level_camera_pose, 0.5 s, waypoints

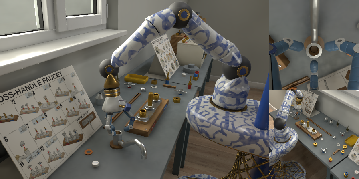R -42 497 750, 16 97 -20, -98 13 -16, 47, tips 0 -32 132, 28 16 132, -27 15 132. Base. Camera 556, 2 38 92, 100 -5 0
R489624438516597480402513484047t500500500i500500500m500500500 B500500500

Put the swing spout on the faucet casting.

R490633438515597480402512485047m500499500
